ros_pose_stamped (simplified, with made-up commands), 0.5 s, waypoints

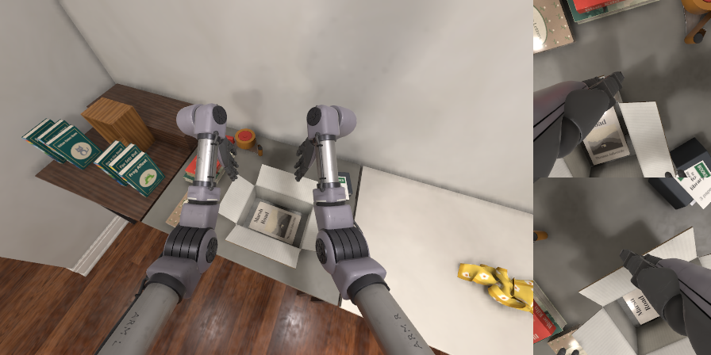R 649 -54 296, 0 92 -40, 0 -40 -92, 29, tips 56 104 75, 30 143 97, 5 153 101, -20 145 97, -44 120 88. L 650 54 297, -1 -91 -41, -1 -41 91, 30, tips 56 -104 74, 30 -143 97, 5 -153 102, -20 -144 98, -44 -123 85. Base. Head 0 58. Camera 229 0 837, 53 0 -85, 0 -100 0
right_pose: {position: {x: 0.6494, y: -0.0539, z: 0.2959}, orientation: {x: -0.836, y: 0.001, z: -0.002, w: 0.548}}
right_gripper: {position: 0.0294}
right_thumb: {thumb_x: 0.0557, thumb_y: 0.1038, thumb_z: 0.0746}
right_index: {index_x: 0.0303, index_y: 0.1429, index_z: 0.0972}
right_middle: {middle_x: 0.0050, middle_y: 0.1534, middle_z: 0.1014}
right_ring: {ring_x: -0.0201, ring_y: 0.1448, ring_z: 0.0974}
right_little: {little_x: -0.0438, little_y: 0.1201, little_z: 0.0881}
left_pose: {position: {x: 0.6501, y: 0.0538, z: 0.2973}, orientation: {x: 0.839, y: -0.008, z: -0.001, w: 0.544}}
left_gripper: {position: 0.0296}
left_thumb: {thumb_x: 0.0556, thumb_y: -0.1037, thumb_z: 0.0742}
left_index: {index_x: 0.0303, index_y: -0.1433, index_z: 0.0970}
left_middle: {middle_x: 0.0050, middle_y: -0.1533, middle_z: 0.1018}
left_ring: {ring_x: -0.0201, ring_y: -0.1444, ring_z: 0.0980}
left_little: {little_x: -0.0445, little_y: -0.1229, little_z: 0.0847}
base: {forward: 0.0000, left: 0.0000, turn_left: 0.000}
head: {pan: 0.000, tilt: 1.012}

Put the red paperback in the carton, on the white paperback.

right_pose: {position: {x: 0.6493, y: -0.0536, z: 0.2959}, orientation: {x: -0.836, y: 0.001, z: -0.003, w: 0.548}}
right_gripper: {position: 0.0293}
right_index: {index_x: 0.0300, index_y: 0.1425, index_z: 0.0971}
right_middle: {middle_x: 0.0050, middle_y: 0.1537, middle_z: 0.1011}
right_ring: {ring_x: -0.0200, ring_y: 0.1443, ring_z: 0.0976}
right_little: {little_x: -0.0445, little_y: 0.1218, little_z: 0.0855}
left_pose: {position: {x: 0.6499, y: 0.0540, z: 0.2972}, orientation: {x: 0.839, y: -0.008, z: -0.001, w: 0.544}}
left_gripper: {position: 0.0292}
left_index: {index_x: 0.0300, index_y: -0.1430, index_z: 0.0973}
left_middle: {middle_x: 0.0050, middle_y: -0.1529, middle_z: 0.1021}
left_ring: {ring_x: -0.0196, ring_y: -0.1447, ring_z: 0.0982}
left_little: {little_x: -0.0442, little_y: -0.1239, little_z: 0.0840}
base: {forward: 0.0907, left: -0.1194, turn_left: 0.288}
head: {pan: 0.003, tilt: 1.013}
